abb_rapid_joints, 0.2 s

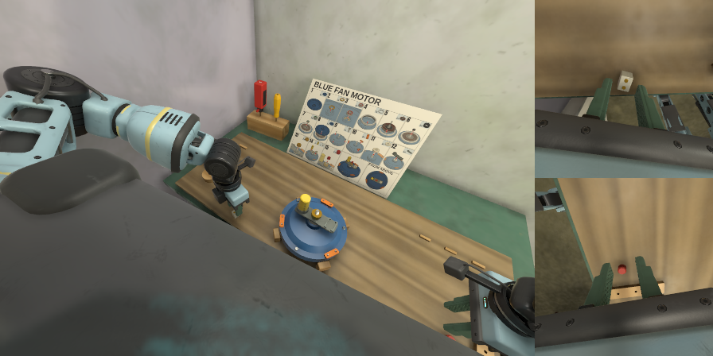R joints 78 69 -81 135 -106 86 161, 307 -281 104, -1 1 -100, 100 -8 -1, 33. L joints 107 58 -121 127 75 -68 47, 337 267 64, -1 0 -100, -40 -92 0, 33. Torso joints 497. Base. Camera 109 35 576, 57 30 -77, 46 -89 0
T_ROB_R: MoveAbsJ [77.6,68.5,-81.0,135.1,-106.0,86.2,160.8], vmax, fine, tool0;
T_ROB_R: g_MoveTo 32.6;
T_ROB_L: MoveAbsJ [107.0,58.3,-120.7,126.8,75.2,-67.6,47.4], vmax, fine, tool0;
T_ROB_L: g_MoveTo 33.4;
Set_torso [496.7];
Set_base [0.0,0.0,0.0];

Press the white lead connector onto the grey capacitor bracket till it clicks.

T_ROB_R: MoveAbsJ [73.4,74.1,-82.4,134.1,-109.9,81.0,158.8], vmax, fine, tool0;
T_ROB_L: MoveAbsJ [107.0,58.3,-120.7,126.7,75.2,-67.6,47.3], vmax, fine, tool0;
Set_base [0.0,0.1,0.0];
